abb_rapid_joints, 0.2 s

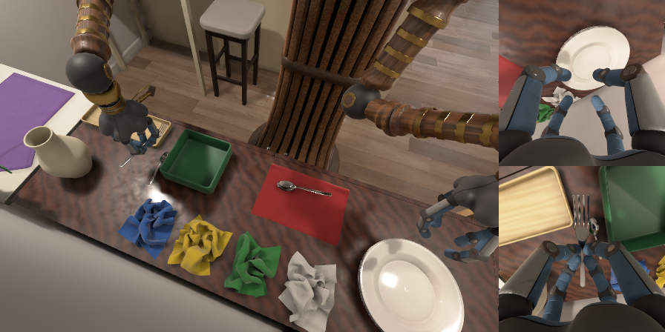R joints 80 68 -104 108 65 -86 3, 552 -458 109, -3 -1 -100, 87 49 -3, 13, tips 0 -16 179, 16 0 178, 1 17 178, -15 -1 178. L joints -51 21 85 132 -8 -115 -123, 543 398 187, 37 0 -93, -14 99 -6, 60, tips 0 40 179, 39 0 179, 0 -39 179, -40 0 179. Torso joints 451. Base. Camera 817 0 745, -44 -15 -88, -36 93 2
T_ROB_R: MoveAbsJ [79.9,68.4,-104.3,108.0,65.4,-85.8,2.7], vmax, fine, tool0;
T_ROB_R: g_MoveTo 12.6;
T_ROB_R: Set_thumb [0.0,-15.6,178.6];
T_ROB_R: Set_index [16.3,0.0,178.4];
T_ROB_R: Set_middle [0.9,16.6,178.3];
T_ROB_R: Set_ring [-14.8,-0.7,178.4];
T_ROB_L: MoveAbsJ [-50.8,20.6,85.3,131.9,-7.9,-115.3,-123.2], vmax, fine, tool0;
T_ROB_L: g_MoveTo 59.9;
T_ROB_L: Set_thumb [0.0,40.2,178.7];
T_ROB_L: Set_index [39.3,0.0,178.5];
T_ROB_L: Set_middle [0.0,-39.3,178.5];
T_ROB_L: Set_ring [-39.7,0.0,179.0];
Set_torso [451.0];
Set_base [0.0,0.0,0.0];

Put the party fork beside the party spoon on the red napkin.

T_ROB_R: MoveAbsJ [78.7,66.4,-104.4,111.3,63.3,-87.4,12.7], vmax, fine, tool0;
T_ROB_R: g_MoveTo 0.0;
T_ROB_R: Set_thumb [0.0,-13.7,177.4];
T_ROB_R: Set_index [13.0,-2.5,176.6];
T_ROB_R: Set_middle [-2.1,13.3,176.6];
T_ROB_R: Set_ring [-10.1,1.9,175.9];
T_ROB_L: MoveAbsJ [-50.8,20.7,85.3,132.0,-8.0,-115.4,-123.2], vmax, fine, tool0;
T_ROB_L: g_MoveTo 60.1;
T_ROB_L: Set_thumb [0.0,40.4,178.3];
T_ROB_L: Set_index [39.7,0.0,178.6];
T_ROB_L: Set_middle [0.0,-39.7,178.7];
T_ROB_L: Set_ring [-39.7,0.0,178.5];
Set_base [0.0,0.1,0.0];
